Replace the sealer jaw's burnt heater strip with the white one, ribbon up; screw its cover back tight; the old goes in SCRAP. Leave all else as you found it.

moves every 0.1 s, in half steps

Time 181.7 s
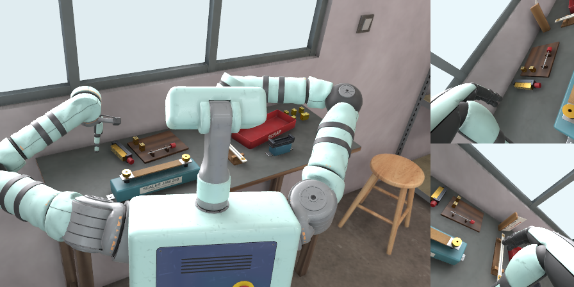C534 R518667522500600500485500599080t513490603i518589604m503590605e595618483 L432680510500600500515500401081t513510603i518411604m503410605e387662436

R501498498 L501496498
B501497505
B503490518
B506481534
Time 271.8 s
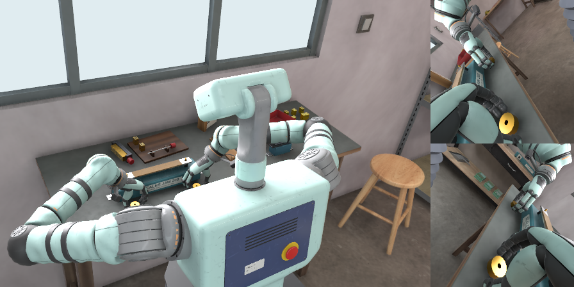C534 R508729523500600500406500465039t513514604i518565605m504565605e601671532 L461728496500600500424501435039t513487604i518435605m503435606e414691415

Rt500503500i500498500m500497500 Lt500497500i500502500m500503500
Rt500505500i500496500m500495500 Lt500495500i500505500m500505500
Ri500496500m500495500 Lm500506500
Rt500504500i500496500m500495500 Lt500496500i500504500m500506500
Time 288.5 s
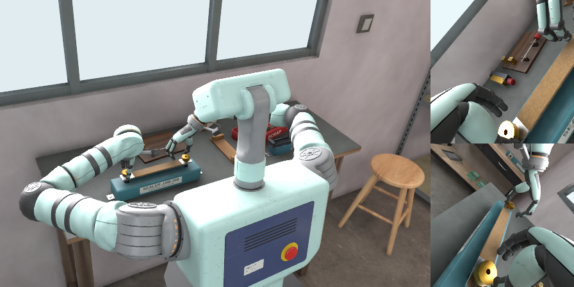C534 R493711540500600500406500465033t502520603i518565605m504566605e585663535 L452711516500600500535500406040t510487603i518434606m503434606e415675435

R506498465t511488502 L501496481t506473493
R491498464t515494502 L501494491
R479498475t515502501 L500494497t504483495
R469498492t510507500 Lt504487497
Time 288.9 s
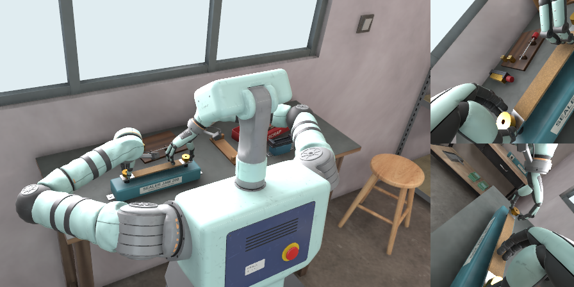C534 R492711534500600500406500465049t514503605i518565605m504566605e585663535 L452711513499600500535500406028t513475602i518434606m503434606e414675433

R470498498t505509500 Lt503490498
R477498491t499509500 Lt502493499
R499496484t497508500 Lt501495499
R528496481t494503500 Lt501496499
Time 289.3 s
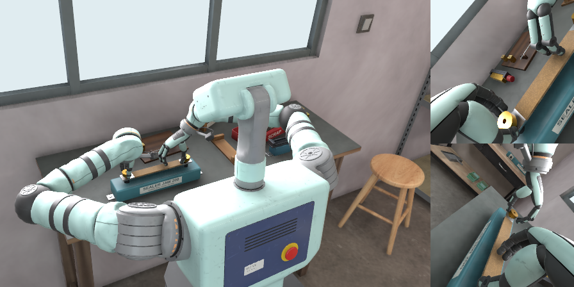C534 R487711532500600500406500465040t518513605i518565605m504566605e581663535 L452711513500600500535500406030t515477603i518434606m503434606e414675433

R546496491e540490499 Lt500497499
R549496513t496500500 Lt500498500
R537498531 Lt500500499
R518500543t499499500 Lt500501500
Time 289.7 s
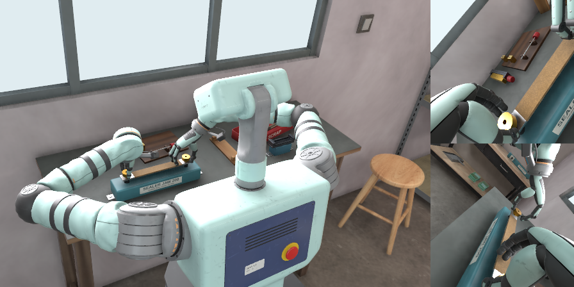C534 R496711535499600500406500465039t513514605i518565605m504566605e590662535 L452711513499600500535500406032t514478604i518434606m503434606e414675433

R506500536 Lt500503500
R503500517 Lt499503501
Lt499504501
Lt499505501
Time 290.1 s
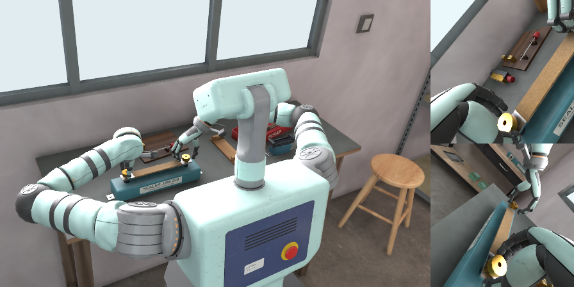C534 R497711540500600500406500465039t513513605i518565605m504566605e590663535 L452711513499600500535500406036t513482604i518434606m503434606e414675433

hold
Lt499503500
Lt500502500
L500498497
L500498497
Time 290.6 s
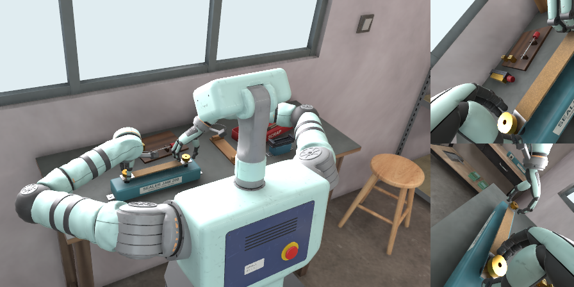C534 R497711540500600500406500465039t513513605i518565605m504566605e590663535 L452711513499600500535500406040t513487605i518434606m503434606e414675433

hold
hold
R500496497500502500500t500505500i500496500m500495500 L501498498500502500500t500495500i500506500m500506500
R500496497500506500500 L501498498500506500500
R501498498500506500500t500505500i500496500m500495500 L501496498500508500500t500495500i500506500m500506500
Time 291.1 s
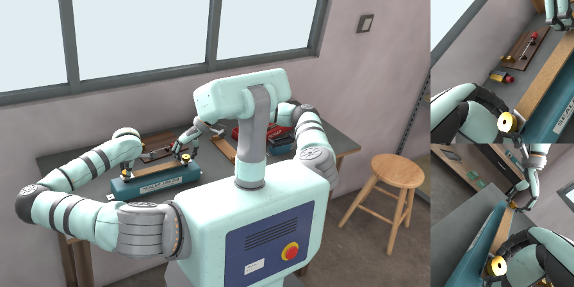C534 R497711540500600500405500468032t513517605i518562605m504561605e590662535 L452711513499600500532500405031t513483605i518440606m503439606e414675432

R501498498500506500500t499504500i500496500m500495500 L501496498500506500500t500495500i500506500m500506500
R501496498500508500500t499504500i500496500m500495500 L501496498500506500500t500495500i500506500m500506500
R501496498500508500500t500504500i500496500m500495500 L501496498500508500500t500495500i500506500m500506500
R501498498500512500500t500505500i500496501m500495500 L501496498500512500500t500499499i500502499m500501499
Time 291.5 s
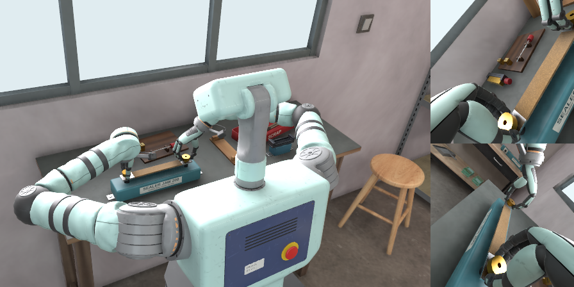C534 R497711540500600500404500473024t513520605i518557605m504557606e590662535 L452711513499600500527500404023t513480605i518444606m503444606e413675431

R500496497500522500500t500501499i500501500m500499499 L500496497500522500500t500493498i500505498m500502498
R501496498500546500500t501507498i500497499m500498499 L501498496501548498500t500486496i499509497m500504498
R502498497500570500500t502514497i500493498m500496498 L501498496500572500500t500482495i499512497m500506498
R501496496502582501500t502517495i499490497m500494498 L501496496500580500500
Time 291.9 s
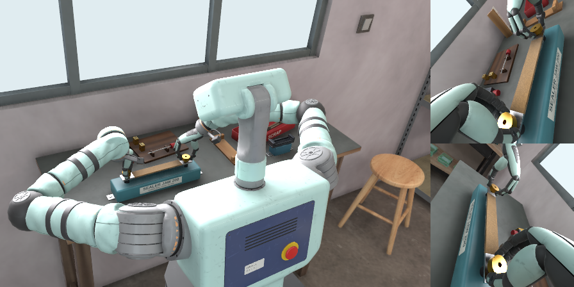C534 R497711539500600500401500514021t511523604i518557605m504557605e593657535 L452711513499600499486499401021t516478604i517444606m503445605e412676427

R500496497500584500500t503515496 L500496497501582498500t498485496
R500496500500584500500t505515496i499490497m500492498 L501496498501584498500i500513496
R500496500500584500500t507515496 L501496498500584500500t495486496e514514525
R501496498500584500500 L501496498500584500500
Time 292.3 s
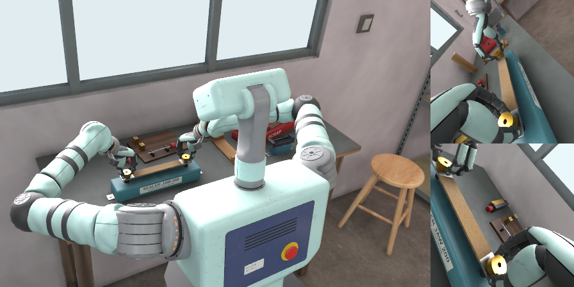C534 R497711540500600500428500569020t508523604i519556605m503555605e589654535 L452711513500600500431500428020t518477604i518445606m502446605e412677428

R500496497500586500500 L501496498500584500500
R500496497500586500500t510516496 L501496498502584501500t493486496
R500496497501578498500 L500496497502580501500
R498496496501550498500t513516496 L498496499500550500500t490486495i499511496
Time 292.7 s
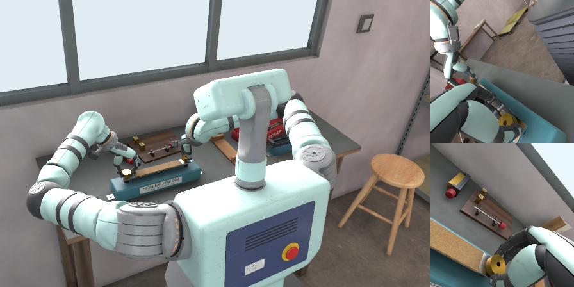C534 R497711540500600500474500596019t507523604i519556605m503554605e575651535 L452711513500600501403500474018t520476604i518446605m502446605e418677438

L499496502500518500500t488487495
Rt513516495i498490497
hold
R500498497499504502500 L499496502
